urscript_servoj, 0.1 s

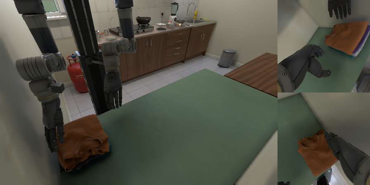R joints 13 8 -5 98 0 -93 59, 433 -226 958, -6 52 -85, 44 -75 -49, 29, tips 55 104 74, 26 143 97, 5 153 102, -17 145 98, -39 121 88. L joints 3 3 -47 98 -8 -65 17, 385 -48 957, 0 0 -100, -87 49 0, 64, tips 15 -7 124, 21 -86 125, 4 -86 125, -13 -86 122, -27 -89 109. Torso joints 769. Base. Camera 838 -180 1354, -67 42 -61, 54 84 -2
servoj([0.2327, 0.1354, -0.0950, 1.7042, 0.0068, -1.6208, 1.0252]) # right
rq_move(177) # right
set_thumb([0.055, 0.104, 0.074]) # right
set_index([0.026, 0.143, 0.097]) # right
set_middle([0.005, 0.153, 0.102]) # right
set_ring([-0.017, 0.145, 0.098]) # right
set_little([-0.039, 0.121, 0.088]) # right
servoj([0.0537, 0.0598, -0.8189, 1.7140, -0.1314, -1.1300, 0.2892]) # left
rq_move(85) # left
set_thumb([0.015, -0.007, 0.124]) # left
set_index([0.021, -0.086, 0.125]) # left
set_middle([0.004, -0.086, 0.125]) # left
set_ring([-0.013, -0.086, 0.122]) # left
set_little([-0.027, -0.089, 0.109]) # left
set_torso([0.769])
set_base([0.000, 0.000, 0.0000])

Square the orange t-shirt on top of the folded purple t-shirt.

servoj([0.2327, 0.1464, -0.0824, 1.6819, 0.0122, -1.6088, 1.1068]) # right
rq_move(176) # right
set_thumb([0.056, 0.104, 0.075]) # right
set_ring([-0.017, 0.145, 0.097]) # right
set_little([-0.040, 0.123, 0.085]) # right
set_thumb([0.015, -0.008, 0.124]) # left
set_ring([-0.013, -0.087, 0.122]) # left
set_little([-0.027, -0.088, 0.109]) # left
